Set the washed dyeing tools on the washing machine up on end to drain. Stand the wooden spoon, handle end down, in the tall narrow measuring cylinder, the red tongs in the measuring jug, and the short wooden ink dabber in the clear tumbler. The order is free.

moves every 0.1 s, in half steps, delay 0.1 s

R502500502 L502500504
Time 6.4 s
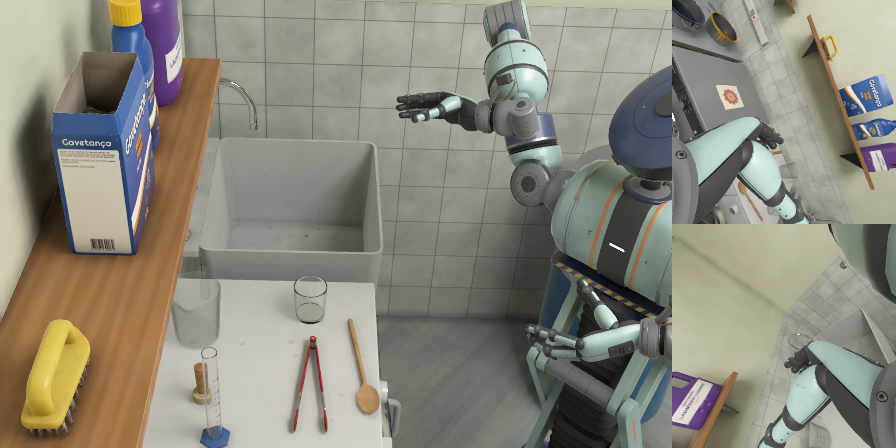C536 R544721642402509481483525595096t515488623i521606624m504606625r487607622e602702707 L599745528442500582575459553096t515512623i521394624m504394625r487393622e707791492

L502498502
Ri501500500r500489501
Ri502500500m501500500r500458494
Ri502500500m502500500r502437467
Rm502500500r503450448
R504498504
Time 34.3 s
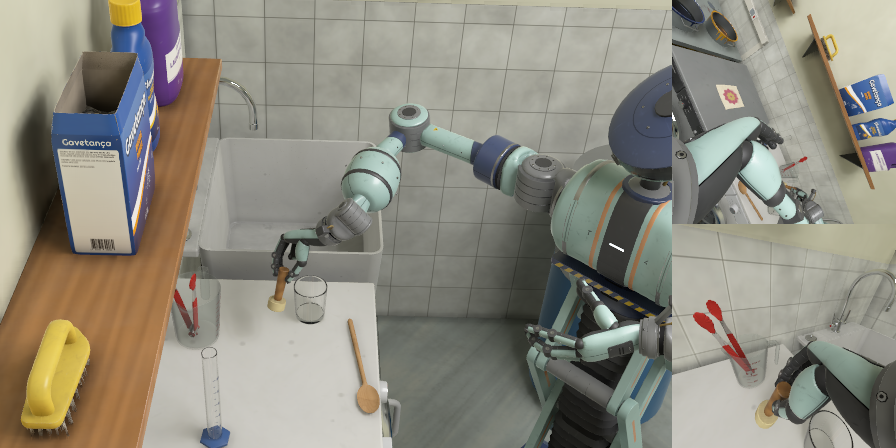C536 R484825640467588466429500571015t515530624i524561625m506559625r490542556e556771713 L599745528442499582575459552096t515512623i521394624m504394625r487393622e707791492

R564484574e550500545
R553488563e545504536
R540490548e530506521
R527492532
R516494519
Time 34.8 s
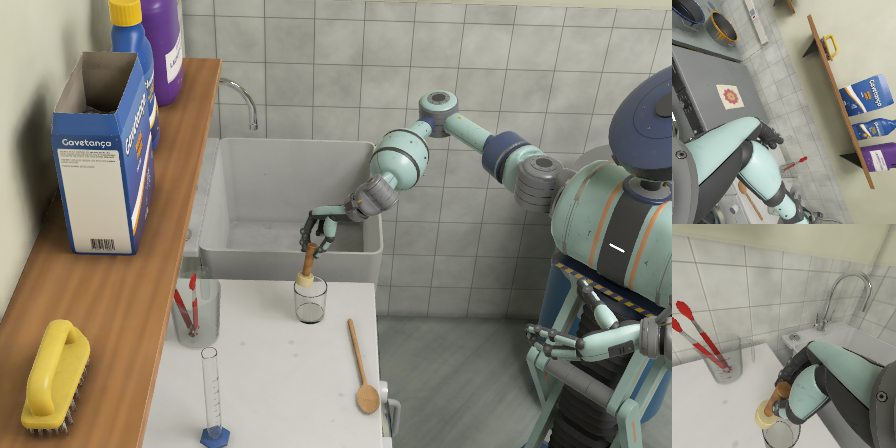C536 R498822656467588466429500571015t515530624i524561625m506559625r490543556e574771729 L599745528442499582575459553096t515512623i521394624m504394625r487393622e707791492

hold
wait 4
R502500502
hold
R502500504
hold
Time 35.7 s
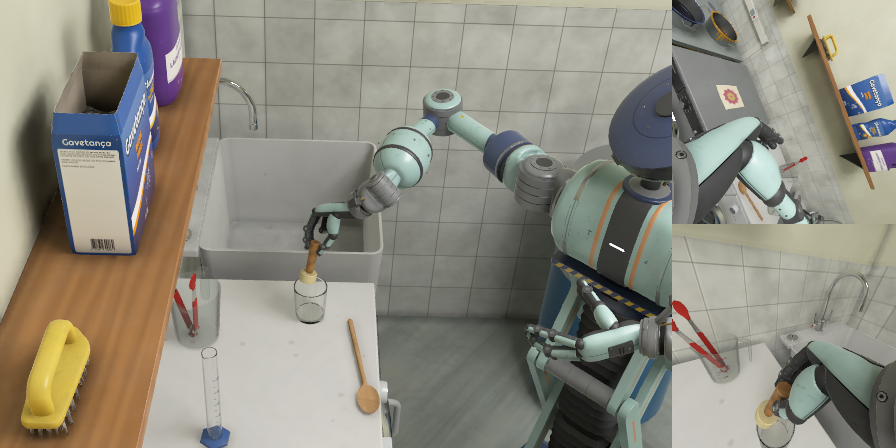C536 R499822658467588466429501571015t515530624i524561625m506559625r490543556e577771731 L599745528442500582575459553096t515512623i521394624m504394625r487393622e707791492

hold
R502502500506500497500
R500506498515500491500
R497510494521500484500
R495516494528500480500
R496530496526500482500
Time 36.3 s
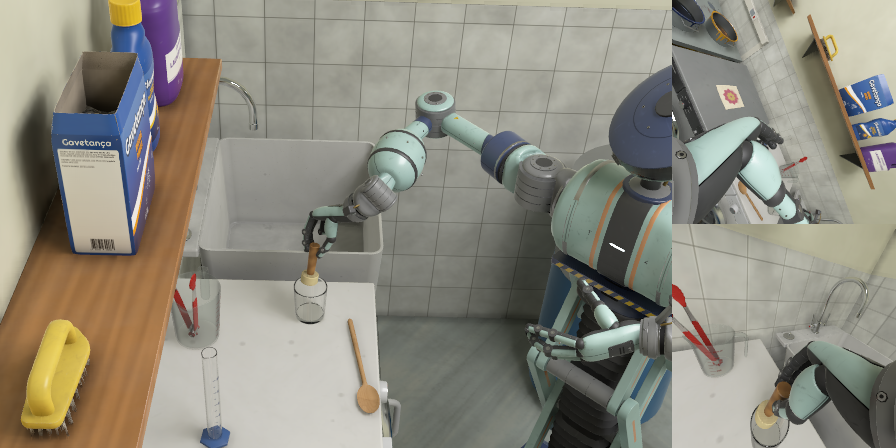C536 R499824657474594477429498571015t515530624i524561625m506559625r490543556e572771727 L599745528442500582575459553096t515512623i521394624m504394625r487393622e707791492

R498544498519500486500
R500556502511500493500
R502564502
R502568504
R502564502
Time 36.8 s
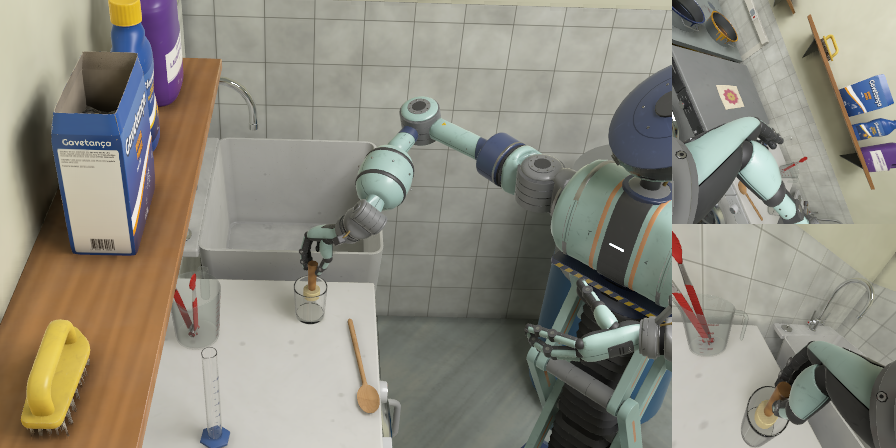C536 R499840657482598489429495570015t515530624i524561625m506559625r490543556e562771719 L599745528442500582575459553096t515512623i521394624m504394625r487393622e707791492

R502548502
R502530502
R502516504
R502508502
hold
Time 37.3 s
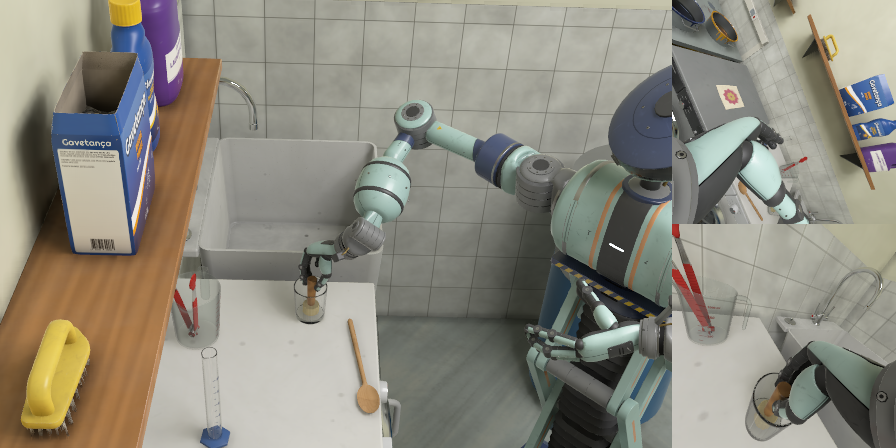C536 R499848657482598489429495570015t515530624i524561625m506559625r490543556e560772718 L599745528442500582575459553096t515512623i521394624m504394625r487393622e707791492

R502500502
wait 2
Rt500508498i499495498m500496498
Rt500503499i500498499m500498499
Rt500499500i500501500m500501500
hold
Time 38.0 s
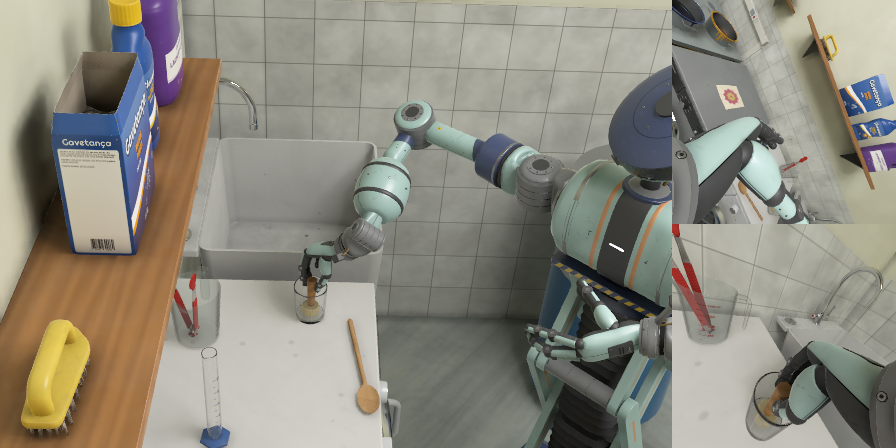C536 R498849657482598489429495570015t515530624i524561625m506559625r490543556e560772717 L599745528442500582575459553096t515512623i521394624m504394625r487393622e707791492

Ri500501500m500501500
Rt500499500i500501500m500501500
Rt500497500i500503500m500503500
hold
Rt500499500
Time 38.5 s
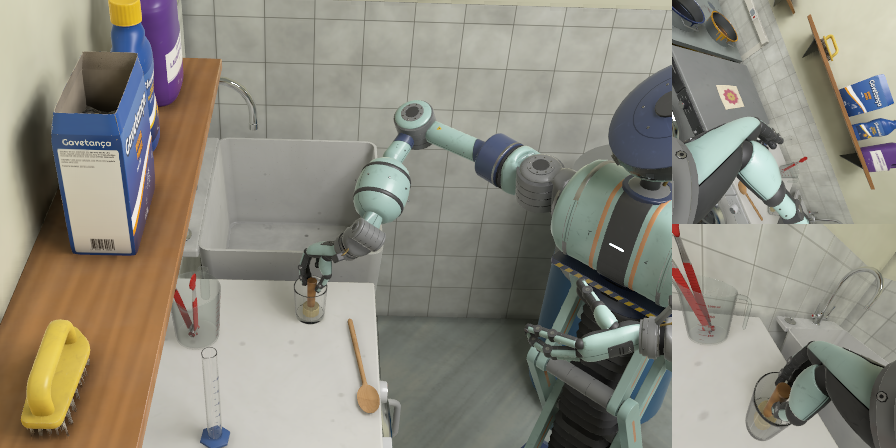C536 R498849657482598489429495570020t515527624i524563625m506562625r490543556e560772717 L599745528442500582575459553096t515512623i521394624m504394625r487393622e707791492

Rt500501500
Ri500501500m500503500r500498504
Rr500499505
Rr500499505
Rr500499506
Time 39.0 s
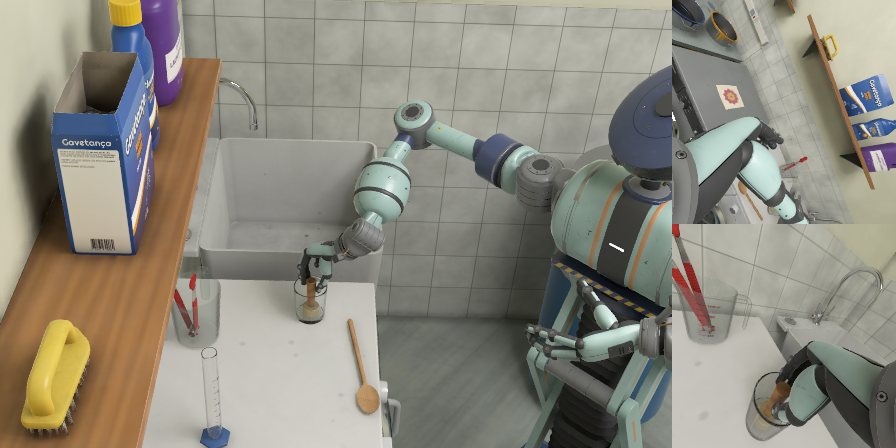C536 R498849657482598489429495570024t515527624i524565625m506566626r490542559e560772717 L599745528442500582575459553096t515512623i521394624m504394625r487393622e707791492

hold
R504494502t500499500i500502500m501502500r500499504
R506476505t500497500i500504500m501503500
R508454505500502500500
R514436499500512498500
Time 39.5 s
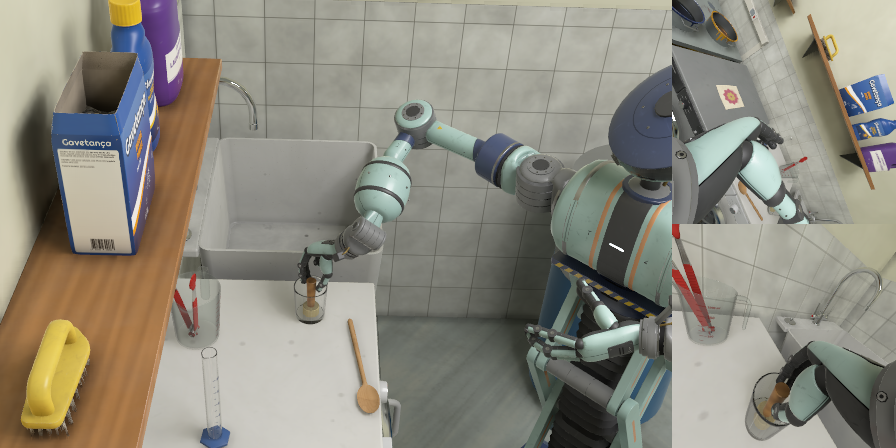C536 R499847657482598489429495570027t515526624i524568625m506568626r490540566e561771718 L599745528442500582575459553096t515512623i521394624m504394625r487393622e707791492

R521432488498520498500
R524452478498528498500
R523478472498536496500
R519498470498538496500
R517506469498538496500
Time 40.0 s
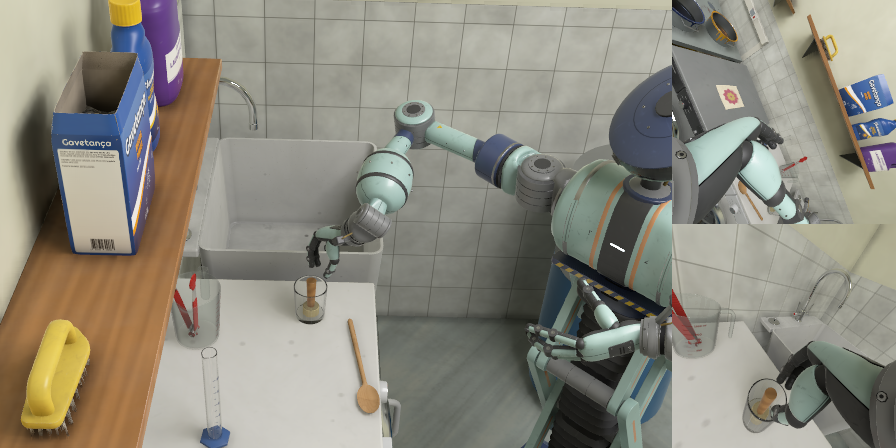C536 R504834653482598492445497583030t514524624i524570625m507569626r490540566e557771715 L599745528442500582575459553096t515512623i521394624m504394625r487393622e707791492

R519510470500538496500e442508425
R519510470498538496500e447502421
R517510469498538496500e454506424
R519510470498536496500e458510424
R519512470498536496500
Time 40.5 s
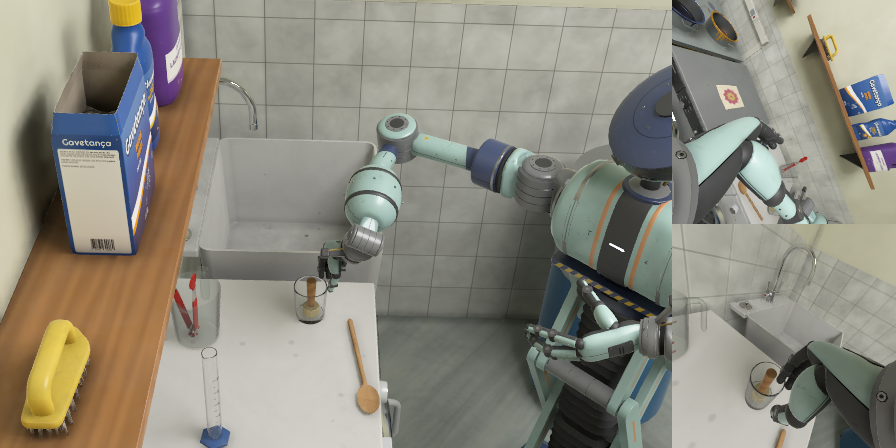C536 R508837644484599497480500598030t514524624i524570625m507569626r490540566e546773698 L599745528442500582575459553096t515512623i521394624m504394625r487393622e707791492

R517510469498538496500
R519512470498538496500
R519512470498536496500e472508429
R519512470498536496500e474494431
R519510470496538498500e476488432
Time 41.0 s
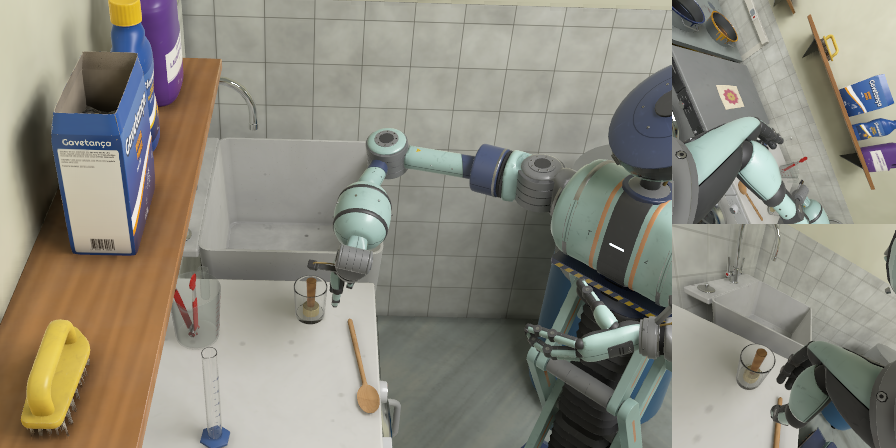C536 R513840636488599501514501599030t514524624i524570625m507569626r490540566e540773686 L599745528442500582575459553096t515512623i521394624m504394625r487393622e707791492

R519510470496538498500e478486432
R517508469498538496500e480484432
R517510469498538496500e482488434
R519510472498536496500
R519510472498536496500
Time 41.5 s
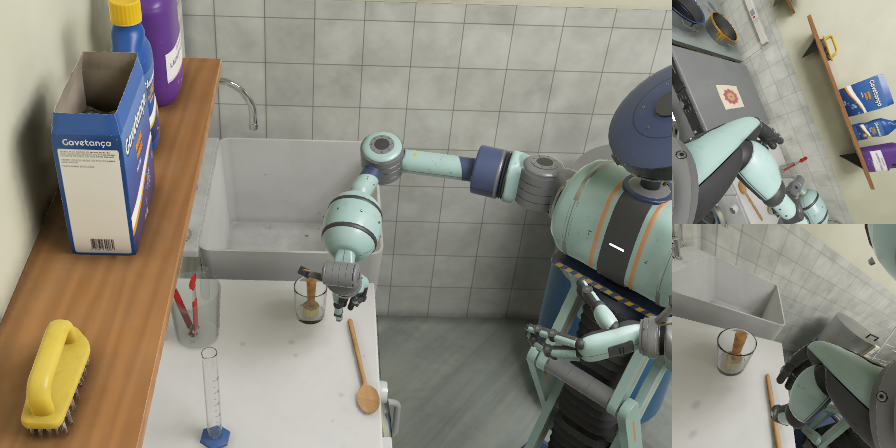C536 R517843627491600503548502588030t514524624i524570625m507569626r490540566e537770676 L599745528442500582575459553096t515512623i521394624m504394625r487393622e707791492

R519510472498538496500
R519510472496538496500
R519512470496536496500
R519512472498536498500
R519510472498538498500
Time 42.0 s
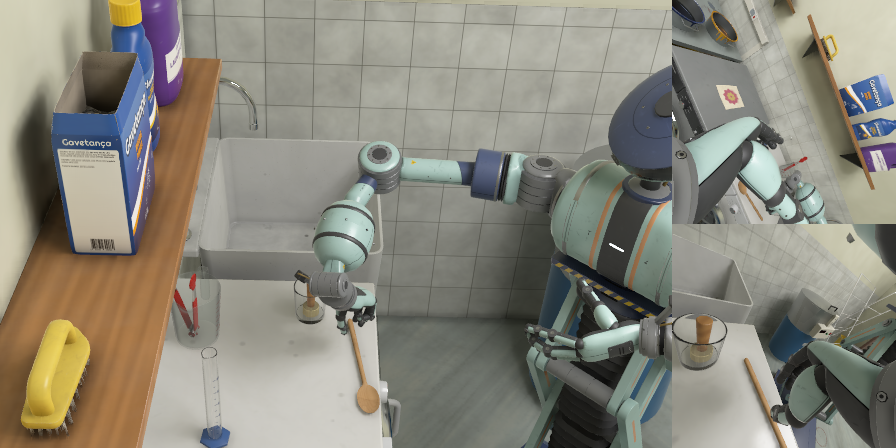C536 R521846620496600503572501569030t514524624i524570625m507569626r490540566e536772671 L599745528442500582575459553096t515512623i521394624m504394625r487393622e707791492

R519510472498538496500
R519512472496538496500
R517516471496538496500
R517518471498536496500
R518530473498536498500
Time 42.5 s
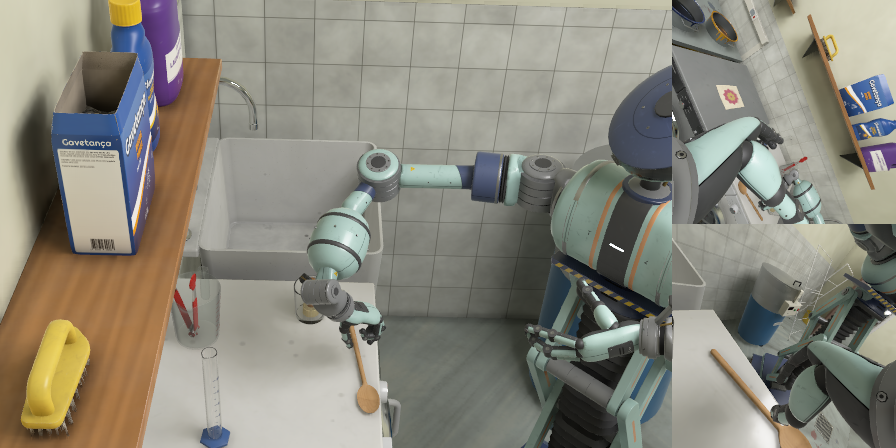C536 R526850611500600502592499540030t514524624i524570625m507569626r490540566e536775669 L599745528442500582575459553096t515512623i521394624m504394625r487393622e707791492

R518540473498536498500
R514548481498528498500
R511548489498516498500
R506538497498508500500
R504526500
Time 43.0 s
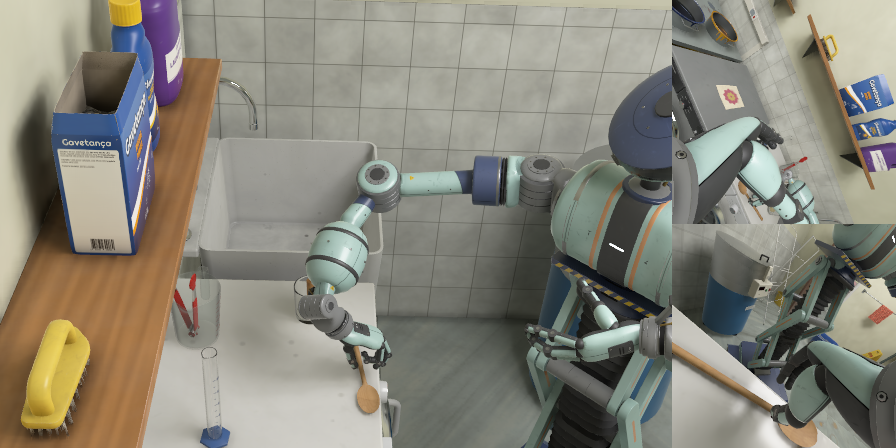C536 R529862604504600501599496513030t514524624i524570625m507569626r490540566e536782666 L599745528442500582575459553096t515512623i521394624m504394625r487393622e707791492

R504512504
hold
hold
R502498502
hold
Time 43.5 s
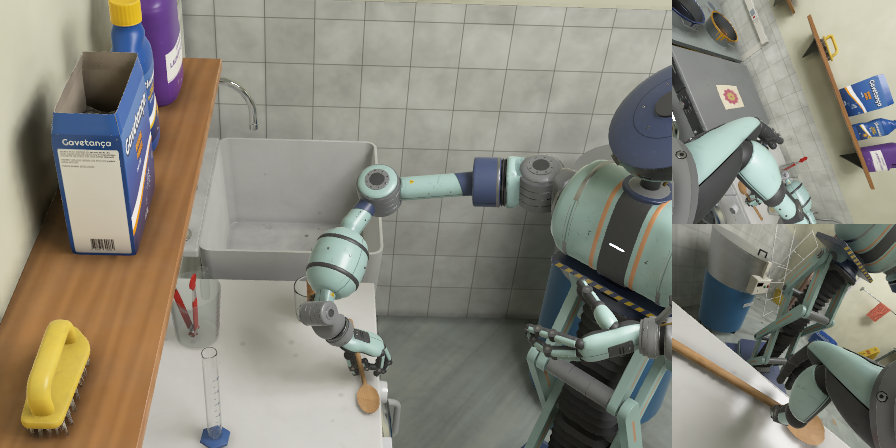C536 R530865604503600501599496513030t514524624i524570625m507569626r490540566e537783666 L599745528442500582575459553096t515512623i521394624m504394625r487393622e707791492

R502502500
R500506498500498500500
R500506498
R500506498500496500500
R500506498
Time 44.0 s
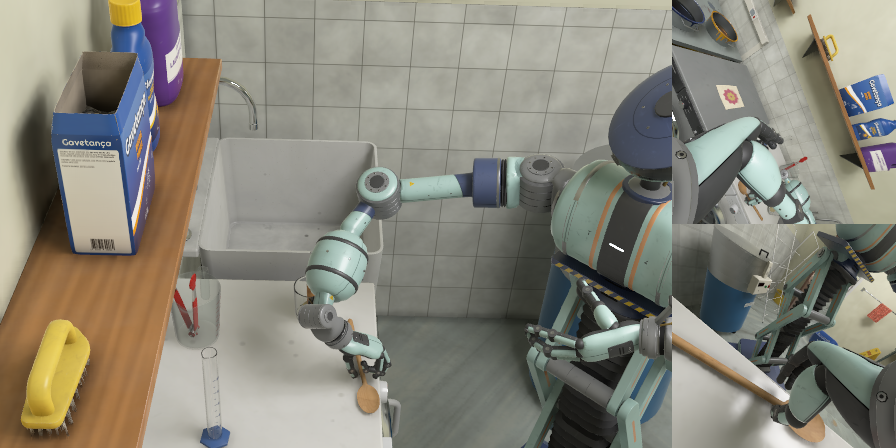C536 R529866604504600500599496514030t514524624i524570625m507569626r490540566e537784664 L599745528442500582575459553096t515512623i521394624m504394625r487393622e707791492

R500508498500498500500
R500508498500498500500
R500508498
R502506500
R504508502
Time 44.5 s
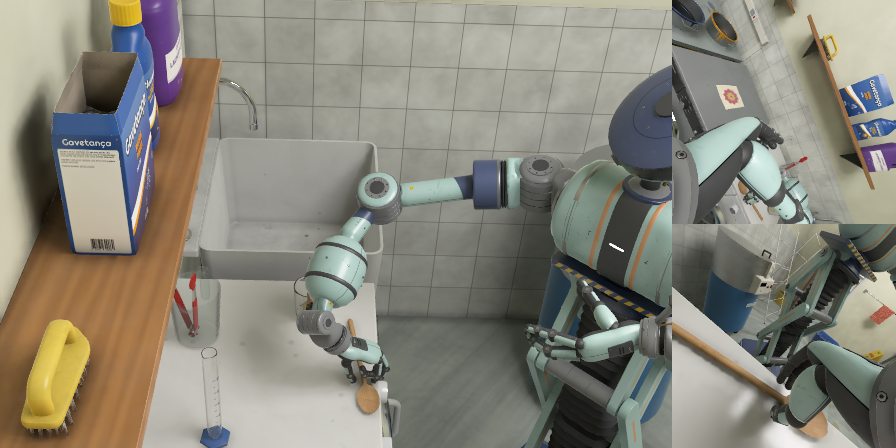C536 R528869602504600501599496516030t514524624i524570625m507569626r490540566e537785661 L599745528442500582575459553096t515512623i521394624m504394625r487393622e707791492

R504508502
R502508502
R502508502
R504498502 L502500502
hold
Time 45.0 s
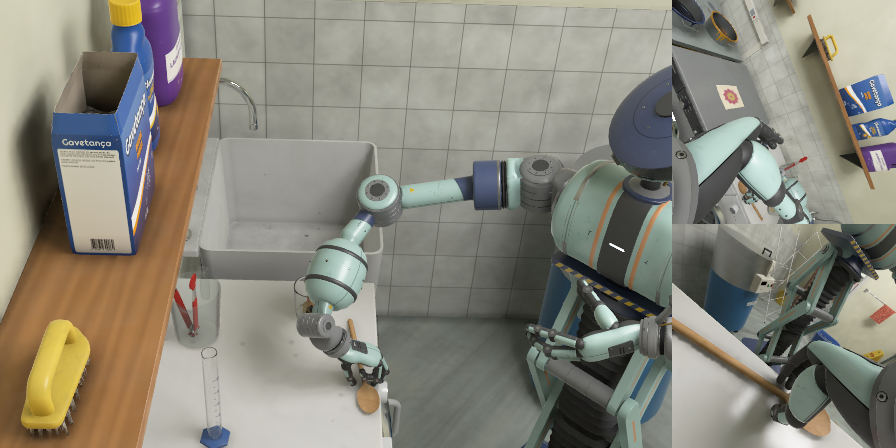C536 R528870602503600500599497516030t515525624i524570625m507569626r490540566e537786661 L599745528442500582575459553096t515512623i521394624m504394625r487393622e707791492

hold
R502498504
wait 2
Rt500501500i500499500m500499500
Rt500504500i500496500m500495500
Rt500505500i500495500m500494500
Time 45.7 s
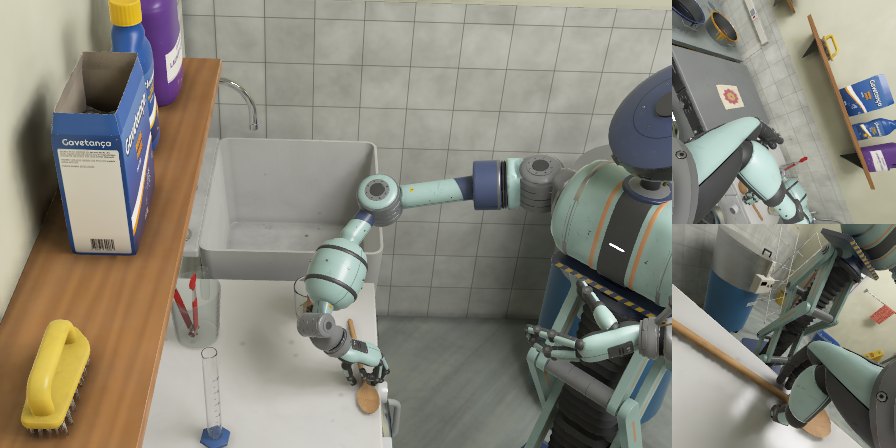C536 R528870602504600501599496516029t515525624i524569625m507569626r490540566e537786661 L599746528442500582575459553096t515512623i521394624m504394625r487393622e707791492

Ri500495500m500494500
Rt500504500i500495500m500494500
Rt500504500i500495500m500494500 L504498504
Ri499495500m500494500
Rt500504500i499495500m500494499
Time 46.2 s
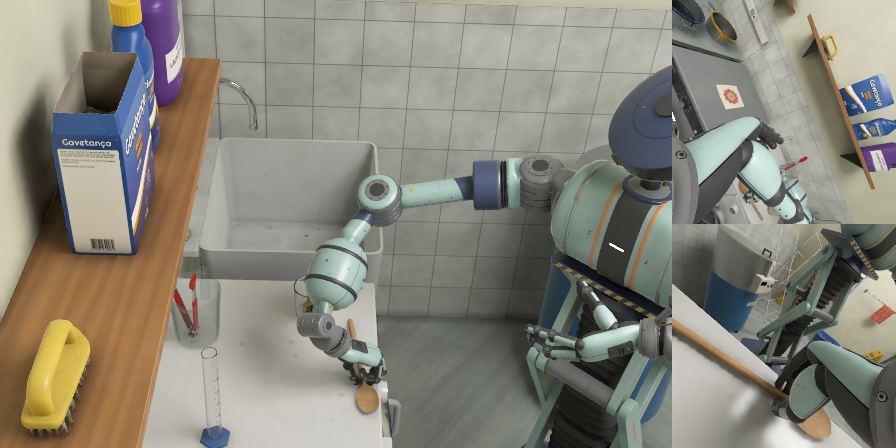C536 R528870602504600501599496516014t515531624i524561625m507559626r490540566e537786661 L599746528442500582575459553096t515512623i521394624m504394625r487393622e707791492

Rt500504500i500495500m500494499
Rt500502500i500495500m500499500
Rt500499500i500494500
Rt500503499i500499499m499497499
Rt501508498i499497498m499495498r500500499
